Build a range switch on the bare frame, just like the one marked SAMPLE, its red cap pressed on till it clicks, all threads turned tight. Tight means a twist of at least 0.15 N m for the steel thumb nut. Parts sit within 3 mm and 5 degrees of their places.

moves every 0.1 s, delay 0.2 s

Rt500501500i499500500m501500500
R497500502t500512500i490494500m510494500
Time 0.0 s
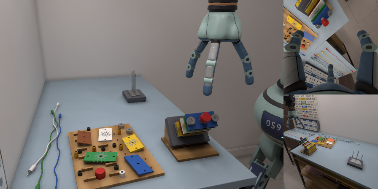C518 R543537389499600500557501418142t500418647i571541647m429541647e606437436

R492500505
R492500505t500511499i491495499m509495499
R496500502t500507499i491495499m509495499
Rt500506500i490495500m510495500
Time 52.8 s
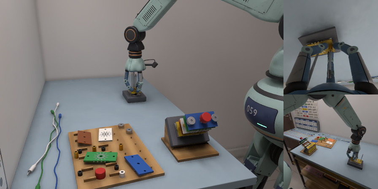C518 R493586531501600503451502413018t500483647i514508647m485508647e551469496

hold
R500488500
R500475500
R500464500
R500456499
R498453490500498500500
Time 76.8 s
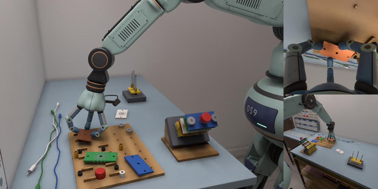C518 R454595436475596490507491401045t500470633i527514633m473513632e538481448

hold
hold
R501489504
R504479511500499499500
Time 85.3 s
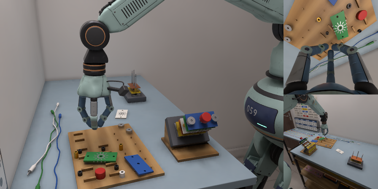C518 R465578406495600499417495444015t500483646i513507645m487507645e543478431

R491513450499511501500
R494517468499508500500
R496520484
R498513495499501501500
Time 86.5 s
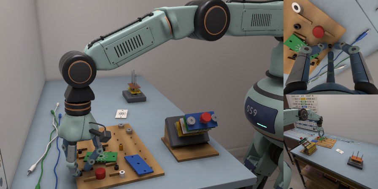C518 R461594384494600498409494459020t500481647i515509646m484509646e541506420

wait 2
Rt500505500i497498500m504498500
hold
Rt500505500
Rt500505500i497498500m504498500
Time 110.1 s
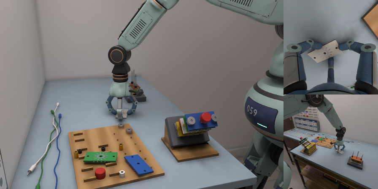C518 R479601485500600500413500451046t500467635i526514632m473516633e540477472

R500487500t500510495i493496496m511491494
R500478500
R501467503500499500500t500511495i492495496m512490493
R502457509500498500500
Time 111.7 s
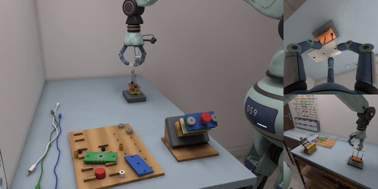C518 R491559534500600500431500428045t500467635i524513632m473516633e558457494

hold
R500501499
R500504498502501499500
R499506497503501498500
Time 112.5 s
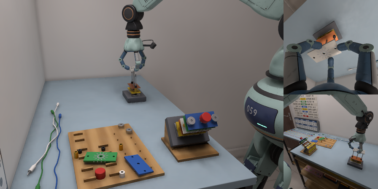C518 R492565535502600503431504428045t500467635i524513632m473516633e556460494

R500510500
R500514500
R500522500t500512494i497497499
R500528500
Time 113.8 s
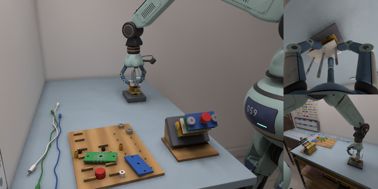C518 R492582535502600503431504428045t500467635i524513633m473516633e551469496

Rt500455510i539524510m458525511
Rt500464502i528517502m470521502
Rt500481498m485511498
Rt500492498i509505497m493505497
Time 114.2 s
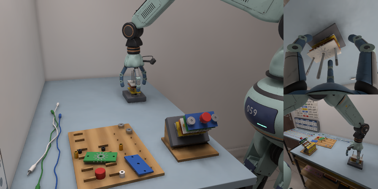C518 R492582535503600503431504428121t500431649i558533650m440533650e551469496

hold
R500498500t500504500i498499499m503498499
R500488500t500515500i490495500m510494500
R500475500t500514500i490494500m510494500
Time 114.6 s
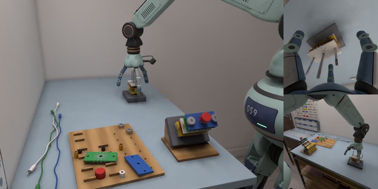C518 R492582535503600504431504428142t500418647i570540647m430541647e551469496

R500461500t500510499i491495499m510494499
R500453497t500505500i491495500m509494500
R499462480500501500500t500504500i490495500m510494500
R498478460499502500500t500504500i490494500m511494500
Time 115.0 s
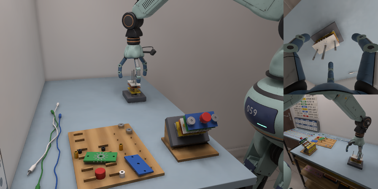C518 R492569535502600504431504428117t500434647i558533647m443533647e554463495

R496495447499502500500t500506500i490494500m510494500
R496507440499502500500t500507500i490494500m510494500
R496513438499503500500t500509500i490494500m511494500
R496513438499503500500t500509500i490494500m511494500
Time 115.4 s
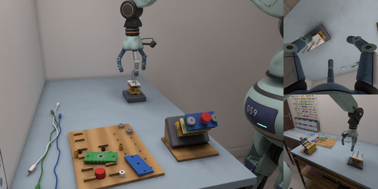C518 R490561516502600503429503430095t500440647i546527647m455526647e557453486

R496513438499503500500t500509500i490494500m511494500
R497513438499503500500t500508500i489494500m510494500
R496514437499502500500t500511500i489494500m511494500
R496513438499502501500t500512500i489494500m511494500
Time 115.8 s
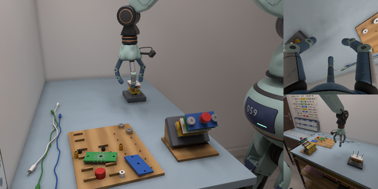C518 R489567489501600502426503433069t500451647i535520647m467519647e555451473

R496513438499503501500t500512500i489494500m511494500
R496513438499503500500t500513500i489493500m511494500
R496513439499502500500t500513500i495497500m505497500
R496513439499502501500t500513500i495497500m504497500
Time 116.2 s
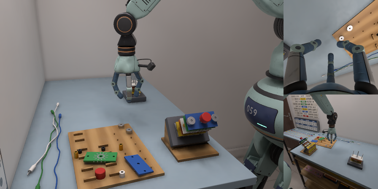C518 R487574457501600502423502436037t500466647i520512647m481511647e551454456

R497513439499503501500t500510499i498499499m501499499
R496513440498503501500t500503498i492495497m507496497
R497514444t500505500i498499500m501499500
R497514454499502500500t500504499i494497498m505497498
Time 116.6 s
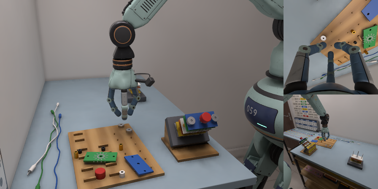C518 R486580430500600501420501439021t500480646i515509646m485509646e549459442

R498517471t500509497i490494495m510495495
R499519487t500501501i502501501m499501501
R499512496
R500504499t500497502i507504503
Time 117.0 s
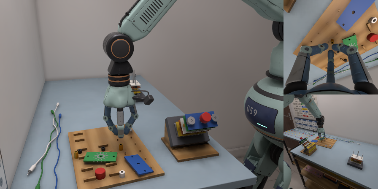C518 R485587416500600501419501441006t500486644i508504643m492505643e547467434

hold
hold
R500507500
R500513500
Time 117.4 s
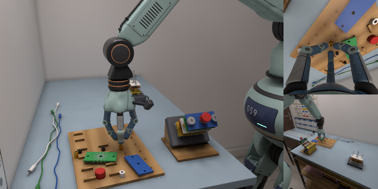C518 R485588416500600500419500441017t500483646i514508646m486508647e546467434

R500515500
R499513500
R500508500m499500500
hold
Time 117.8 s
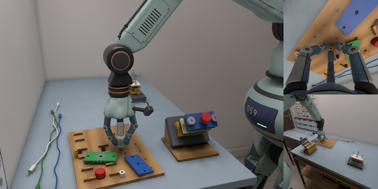C518 R485594416500600500419500441018t500483646i515508646m486508647e545471433

hold
hold
Rt500505500i496498500m504498500
hold
Ri496498500m505498500
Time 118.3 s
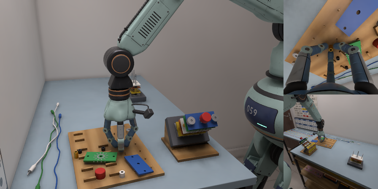C518 R485595416500600500419500441018t500483646i515508646m485508647e545472433

Rt500505500i496497500m505497500
Rt500505500i498499500m505497500
Rt500502499i497498498m503498498
Rt500503497i494496496m506496496
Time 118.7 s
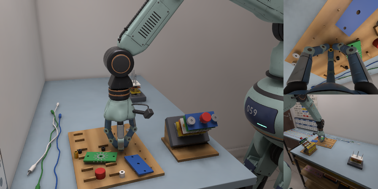C518 R485595416500600500419500441010t500488647i511507647m489507647e545472433

hold
Ri495497497
Rt500504498m505498497
hold
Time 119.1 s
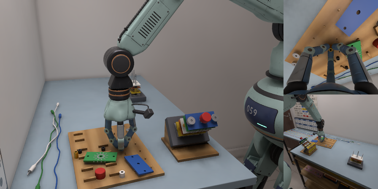C518 R485595416500600500419500441008t500488646i511506646m490506647e545472433

hold
R500496500
R500491501
R500484502
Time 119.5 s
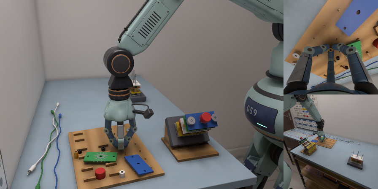C518 R485595416500600500419500441008t500488646i510506646m490506646e545472433

R500479506500499500500
R502480522500498500500m504497498
R503484539500496500500
R504485551500494500500
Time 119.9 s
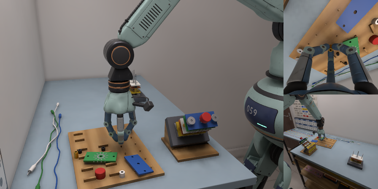C518 R485588417500600500420500440008t500488646i510506646m490506646e546467435

R504485558500494500500
R505485560501494500500
R505485559501494500500
R504485559501494500500
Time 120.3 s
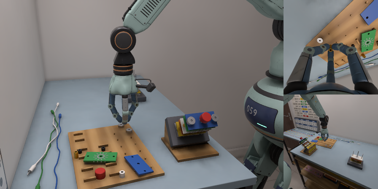C518 R486581438499600500424499434008t500488646i510506646m490506646e549459446

R504484560501493500500
R505485559501493500500
R504485558500494500500
R504485558501494500500
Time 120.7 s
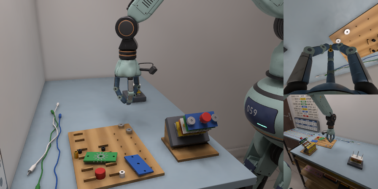C518 R488574464499600500431499427008t500488646i510506646m490506646e552453460

R504485559501494500500
R505485559501494500500
R504485559501494500500
R504485558501493500500
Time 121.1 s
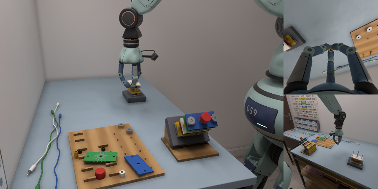C518 R490568490499600500439499421008t500488646i510506646m490506647e556450473

R504485558501493501500
R504486553501494501500
R504490545501496500500
R502501531500497500500i496498498m504496497
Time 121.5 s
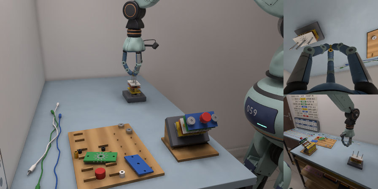C518 R492561516498600501447499415008t500488646i510506646m490506647e559451485

R501509517500498500500
R501508507
R500502502501500500500
hold
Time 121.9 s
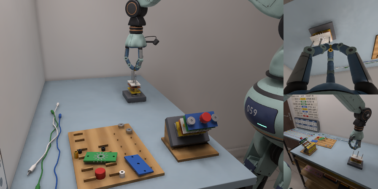C518 R493561531498600500452499413008t500488646i510506646m489505646e559455492

hold
R499504499501500499500
R499507499501500497500
R499508499500500497500i497497498m505498497
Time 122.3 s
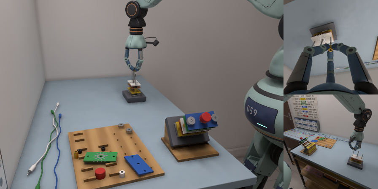C518 R493561531498600501452500412008t500488646i510506646m489505646e559455492

R500509500500500498500
R500510500
R500513500
R500520500
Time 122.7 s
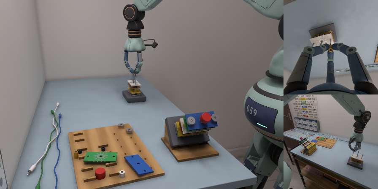C518 R493565531502600502452502412008t500488646i511506646m490506646e556459493

R500525500
R500522500
R500515500
R500508500
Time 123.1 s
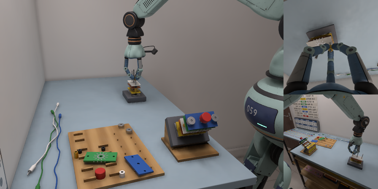C518 R493574531502600502452502412008t500488646i511506646m490506646e554463494

Rt500505498i496497498m504497498
R500501500
hold
Rt500503499i497498499m503498499
Rt500501500i499499500m501499500
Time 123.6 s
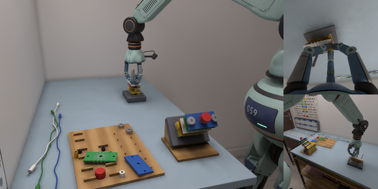C518 R493577531502600502452502412009t500487647i511506646m489506646e553464494

Rt500499500i501501500m499500500
Rt500497500i503502500m497502500
hold
Rt500498500
Rt500498500
Ri501501500m499501500
Rm499501500
Rt500499500
hold
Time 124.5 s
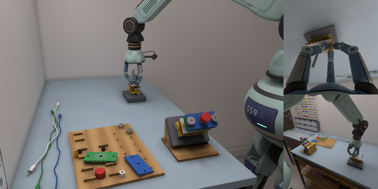C518 R493577531502600502452502412017t500483646i514508646m486508646e553464494

hold
R500488500t500498500i502501500m498501500
R500475500
R500463498t500499500
R498459492500501500500
R491473473500503500500
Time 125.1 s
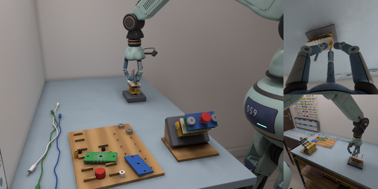C518 R492572531502600502452502412020t500482646i516509646m485509646e555461494

R485494453499505500500
R482506444499507501500
R481510443499507501500
R482511442499507501500
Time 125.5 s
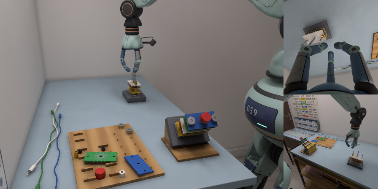C518 R489561519501600502448502415021t500482646i516509646m484509646e556455486

R483511443499507501500
R482511442499507501500
R481511443499507501500
R482511444499507502500
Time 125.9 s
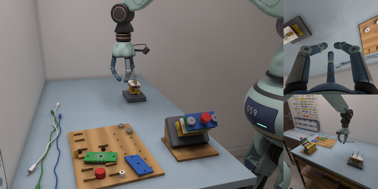C518 R481565494500600501439500421021t500482646i516509646m484509646e552456474

R482511443499506502500
R482511443499506501500
R482511443499507501500
R482511444499507502500
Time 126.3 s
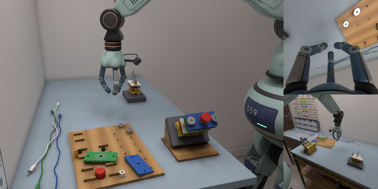C518 R473570469498600500431499428021t500482646i516509646m484509646e547460462

R481511442499507502500
R482511443498507501500
R482512443498506501500
R481512443499506502500
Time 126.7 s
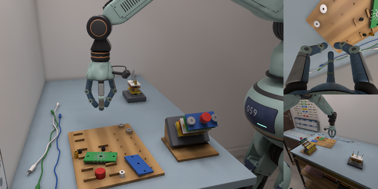C518 R464575440496600500423497437021t500482646i516509646m484509646e541472447

R482511444499507502500
R484512450499506502500
R487514459499505501500
R491517473499503501500
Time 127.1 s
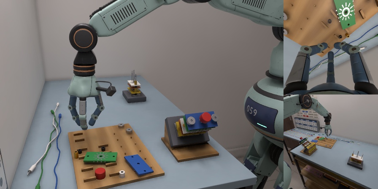C518 R456580415494600499417495445021t500482646i516509646m484509646e538489434

R495518487499501501500
R498512496
hold
hold
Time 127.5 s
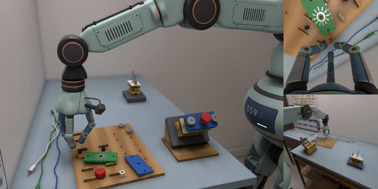C518 R453587405494600499415494448021t500482646i516509646m484509646e537501431

hold
R501505500
R503511500
R502513499
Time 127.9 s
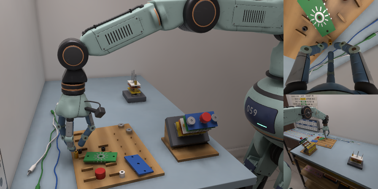C518 R453588405493600498415493448021t500482646i516509646m484509646e537501431

R501512500
R500508500
hold
hold
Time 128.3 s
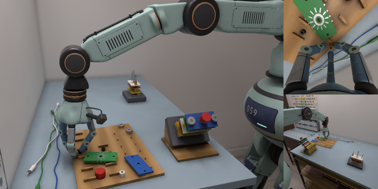C518 R454593405493600498415493448021t500482646i516509646m484509646e537503430

hold
Rt500505500i496498500m503498500
hold
Rm503498500
Rt500505500i496498500m504498500
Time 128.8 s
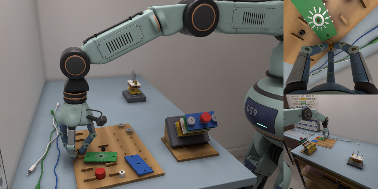C518 R454594405493600498415493448016t500485646i514508646m486508646e537504430

Ri496498500
Rt500505500i496498500m504498500
Rt500501500i499500500m500499500
Rt500503498i495497497m504497498
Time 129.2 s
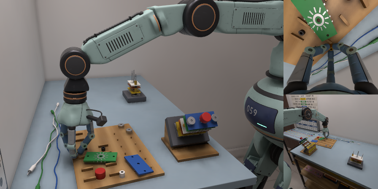C518 R454594405493600498415493448009t500489647i511507647m488507647e537504430

Rt500504497i494496496m505497496
Rt500506498i493496497m507497497
Rt500505498i494496497
Rm505498498
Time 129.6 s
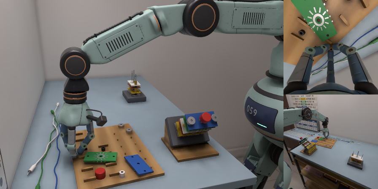C518 R454594405493600498415493448008t500489646i511506647m489506646e537504430

hold
hold
R500496500
R500490501
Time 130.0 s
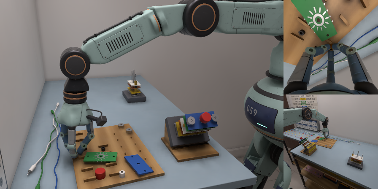C518 R454594405493600498415493448007t500490647i511506647m489506646e537504430

R501483503
R502479507500499500500
R506481524500496500500
R510485542500493499500
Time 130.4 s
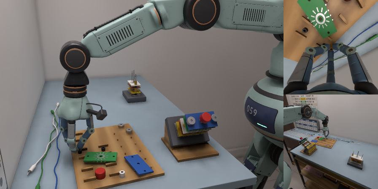C518 R454588406493600498415493448007t500490647i511506647m489506646e537500431

R513486554500491499500
R514488557501490499500
R515487560501489499500
R515487559500490499500
